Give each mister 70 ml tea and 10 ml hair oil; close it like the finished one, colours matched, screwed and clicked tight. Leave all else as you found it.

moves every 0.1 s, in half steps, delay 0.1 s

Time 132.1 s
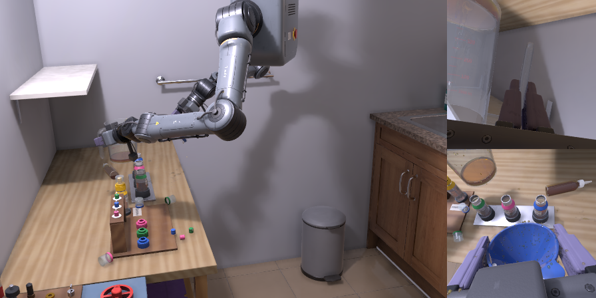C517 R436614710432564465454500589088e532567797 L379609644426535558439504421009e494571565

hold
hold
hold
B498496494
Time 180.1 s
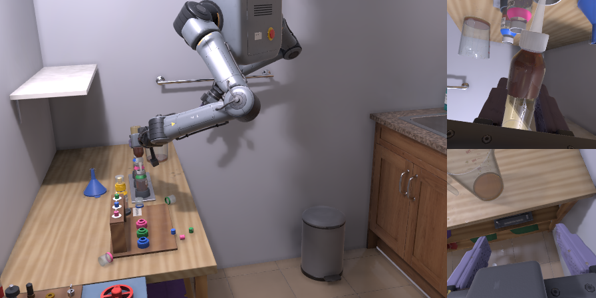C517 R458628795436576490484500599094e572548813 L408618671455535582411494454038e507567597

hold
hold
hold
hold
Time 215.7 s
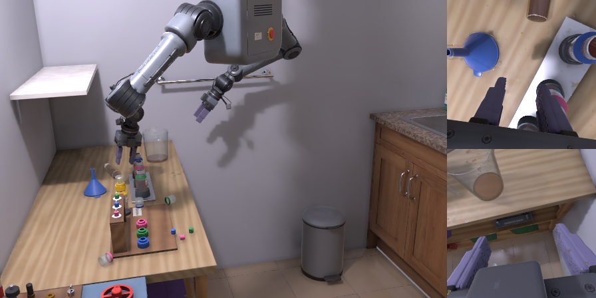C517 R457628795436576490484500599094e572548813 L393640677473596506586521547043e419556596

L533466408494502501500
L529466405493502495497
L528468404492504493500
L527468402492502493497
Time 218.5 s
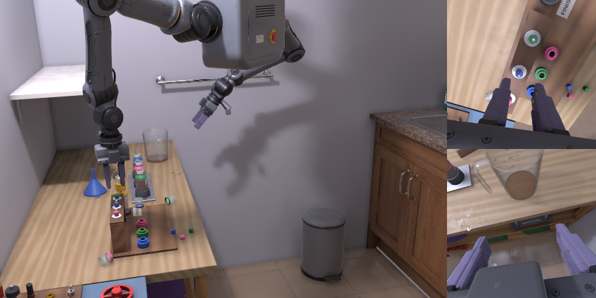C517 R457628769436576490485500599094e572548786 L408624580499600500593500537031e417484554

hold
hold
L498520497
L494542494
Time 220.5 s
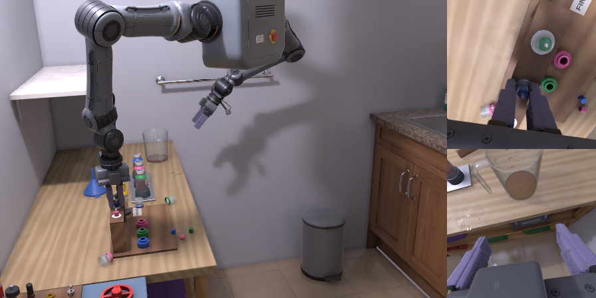C517 R457628769436576490484500599094e572548786 L406641579500600500593500537019e418502550

hold
L500500500500500500496
hold
L500500500500500500497
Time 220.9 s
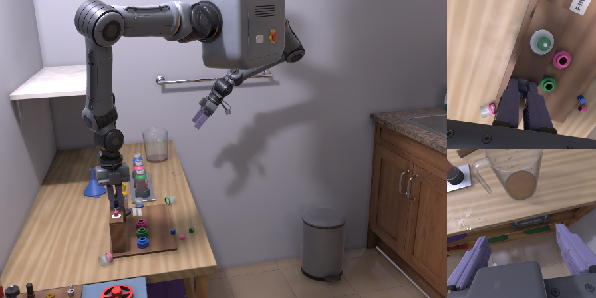C517 R457628769436576490484500599094e572548786 L407641579500600500593500537013e418502550

hold
L500500500500500500497
L500500500500500500497
L500500500500500500497
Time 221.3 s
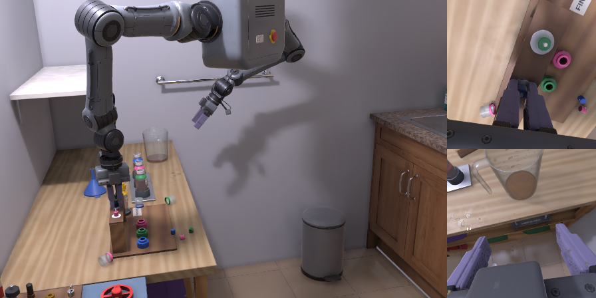C517 R457628769436576490484500599094e572548786 L407641579500600500593500537013e418502550

hold
hold
L500476500
L500450500
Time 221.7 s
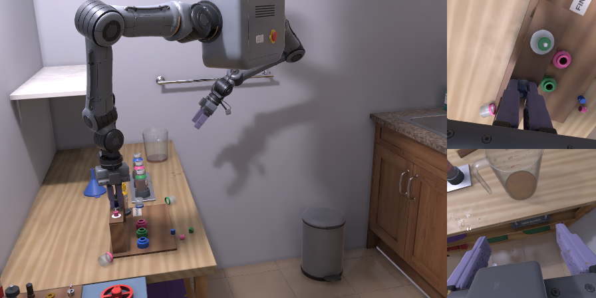C517 R457628769436576490484500599094e572548786 L407641579500600500593500537013e418502550

L497430499
L500420500
L498414504
L494418513
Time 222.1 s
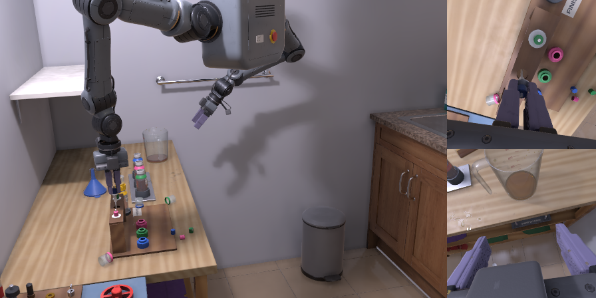C517 R457628769436576490484500599094e572548786 L406624579499600500593501537013e417481555

L483436539499506507500
L471456567495514516500
L464476587493520520500
L460492596493520520500
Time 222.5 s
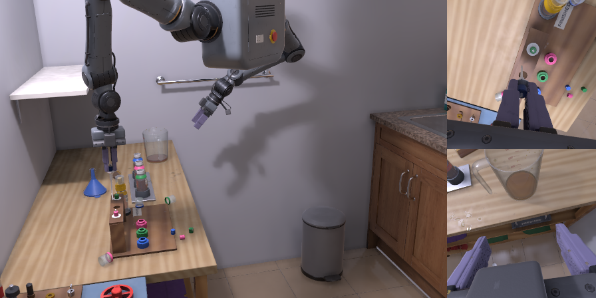C517 R457628769436576490484500599094e572548786 L402611589491600498595509530013e418476557

L464500603496520518500
L471500604501520513500
L478498591502518508500
L483498576503514505500
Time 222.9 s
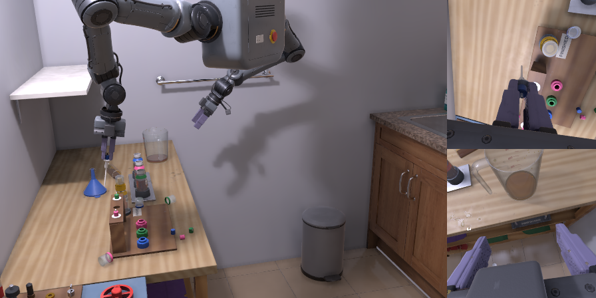C517 R457628769436577490485500599094e572548786 L395611609480598498596520517013e415494553

L487498570505514504500e526664492
L490500572505516504500e513646523
L490500579505516504500e494624547
L493500582505516504500e473576557
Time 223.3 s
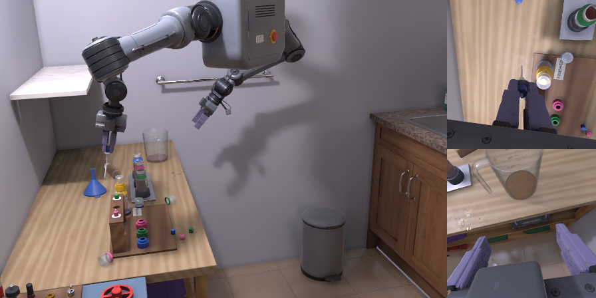C517 R457628769436577490484500599094e572548786 L392610626477597504597523507013e419528552

L495498576502514503500e452528557
L494498570501514502500e446506556
L494498570503514501500e449498556
L498498574501514497500e445494566
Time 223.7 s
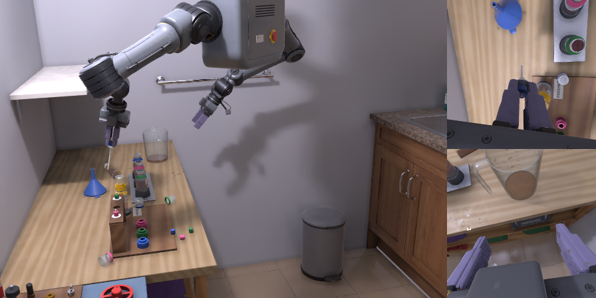C517 R457628769436576490485500599094e572548786 L391610645475596510597525495013e407538568

L500498578500514496500e445490573
L501498587500516496500e447490581
L501498596499520494500e449494593
L506498604499522494500e454494602
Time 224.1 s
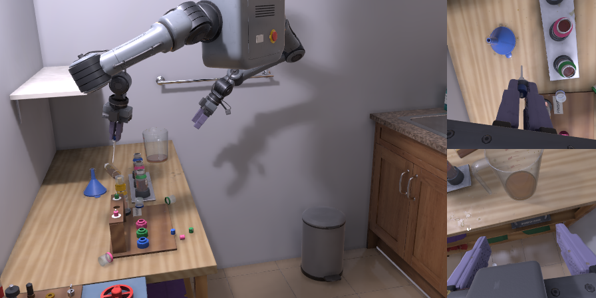C517 R457628769436576490485500599094e572548786 L391610661479597512596523485013e398537581

L510498607499520494500e460486603
L516498606495520491500e462470616
L521498603488520486500e468458633
L527498600484520484500e480450643
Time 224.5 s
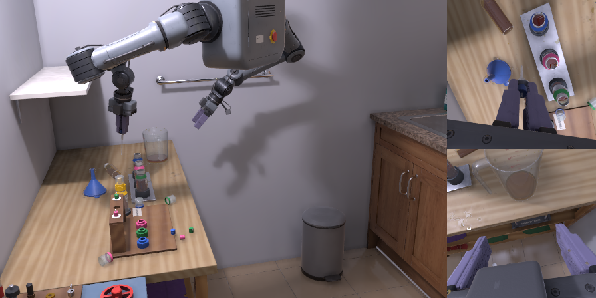C517 R457628769436577490485500599094e572548786 L393610684486598512594517469013e389533605

L530498598484520484500e494446639
L526506577486516487500e505452619
L516518548492510493500e508470571
L507520521498504497500e505486534
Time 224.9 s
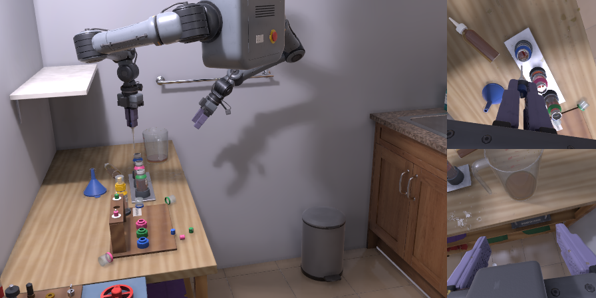C517 R457628769436576490485500599094e572548786 L399610704498600501589502455013e387522635

hold
L500502500
hold
hold
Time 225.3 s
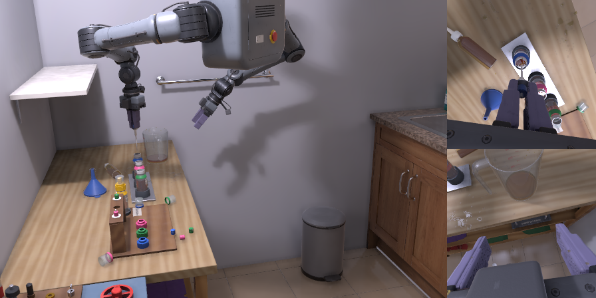C517 R457628769436576490484500599094e572548786 L400613707500600500588500453013e387521639

L498524501e502502508
L498552501e505506518
L500574500
L500586500
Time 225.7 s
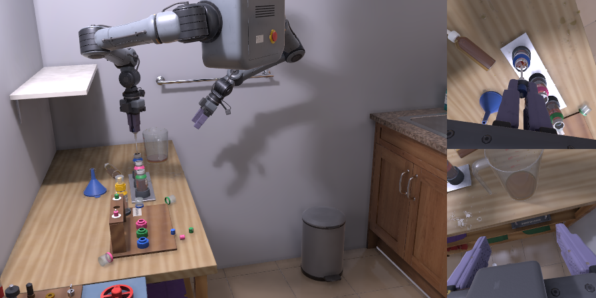C517 R457628769436577490484500599094e572548786 L399620707500600500588500453013e389523642

L500584500e516554507
L500570500e516548507
L500550500
L500532500500500500517
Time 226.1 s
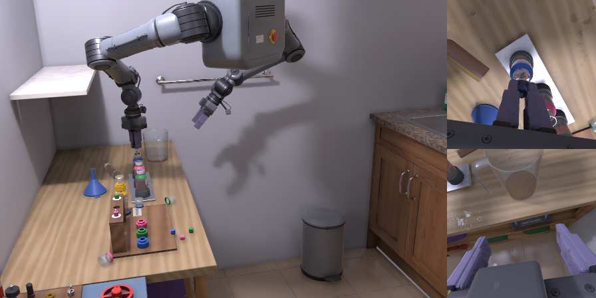C517 R457628769436577490484500599094e572548786 L399638707500600500588500453013e392533644

L498516501
hold
hold
hold
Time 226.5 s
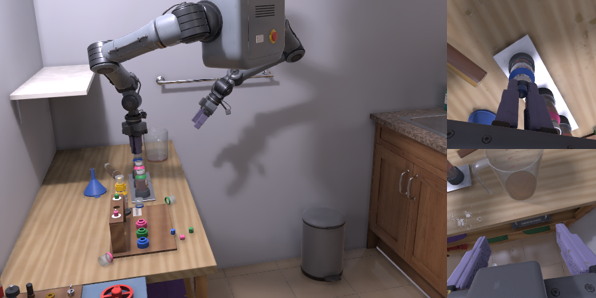C517 R457628769436576490484500599094e572548786 L399641707500600500588500453021e392534644

hold
hold
hold
hold
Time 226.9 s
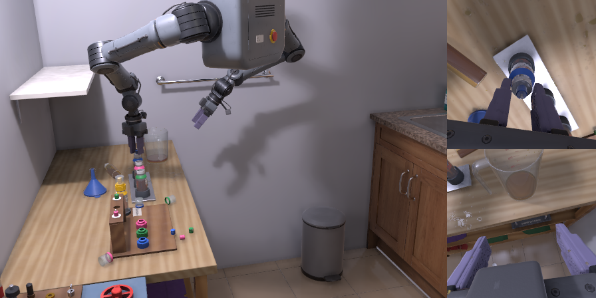C517 R457628769436576490484500599094e572548786 L399641707500600500588500453030e392534644

hold
hold
hold
hold
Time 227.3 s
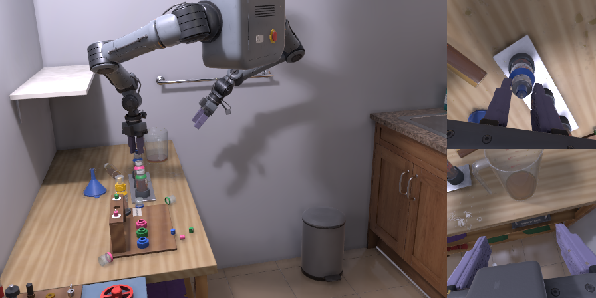C517 R457628769436576490484500599094e572548786 L399641707500600500588500453030e392534644

hold
hold
hold
hold
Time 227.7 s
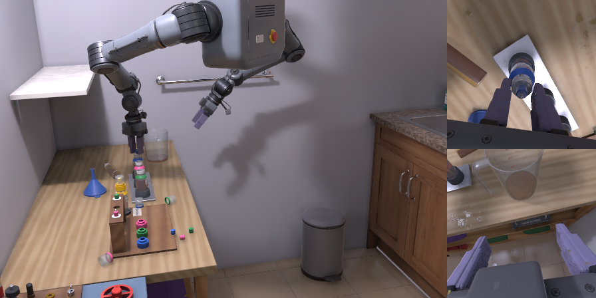C517 R457628769436576490484500599094e572548786 L399641707500600500588500453030e392534644

hold
hold
hold
hold
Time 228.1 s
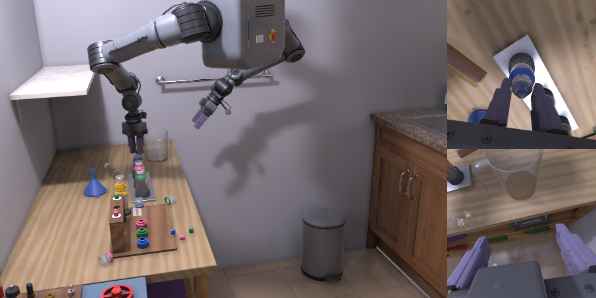C517 R457628769436576490484500599094e572548786 L399641707500600500588500453030e392534644

hold
hold
hold
hold
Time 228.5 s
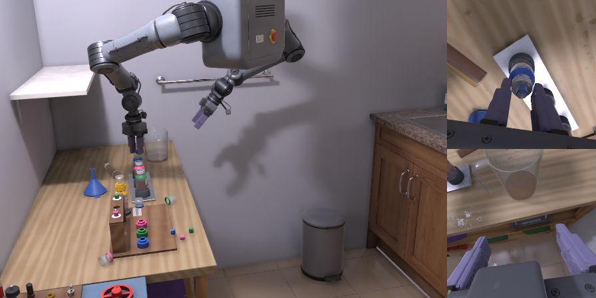C517 R457628769436576490484500599094e572548786 L399641707500600500588500453030e392534644

hold
hold
hold
hold
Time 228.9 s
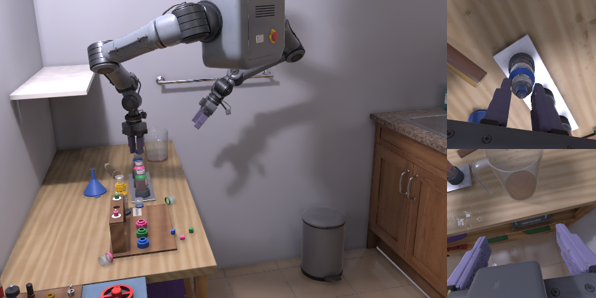C517 R457628769436576490484500599094e572548786 L399641707500600500588500453030e392534644

hold
hold
hold
hold
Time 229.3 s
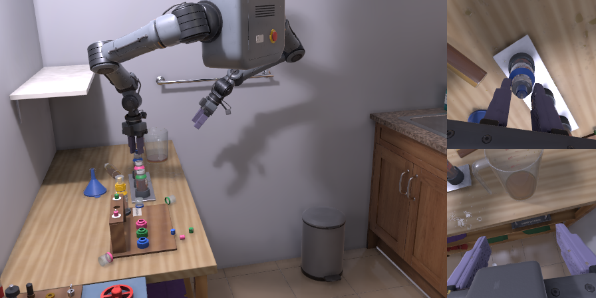C517 R457628769436576490484500599094e572548786 L399641707500600500588500453030e392534644

hold
hold
hold
hold
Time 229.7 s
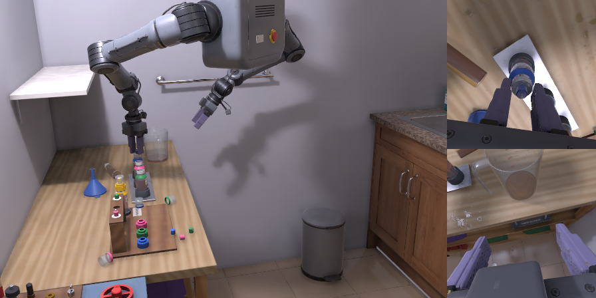C517 R457628769436576490484500599094e572548786 L399641707500600500588500453030e392534644

hold
hold
hold
L500476500
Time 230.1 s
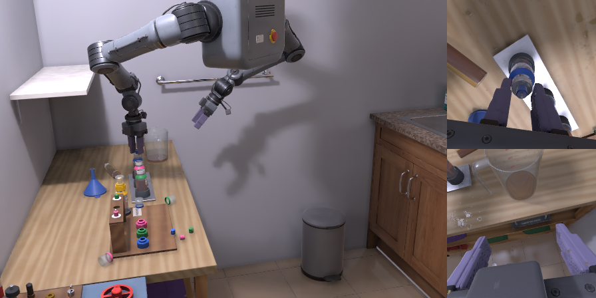C517 R457628769436576490484500599094e572548786 L399641707500600500588500453030e392534644

L500454496
L501444477500494500500
L503446452500488500500
L506464425500482500500
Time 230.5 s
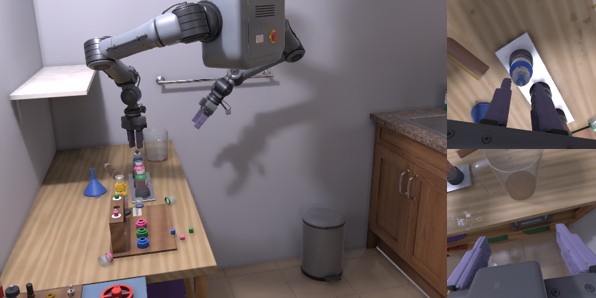C517 R457628769436576490484500599094e572548786 L400631704500600500590500456030e388528637

L508484404500478500503
L509494394499474498500
L509494394499474498500
L508494397500474500500
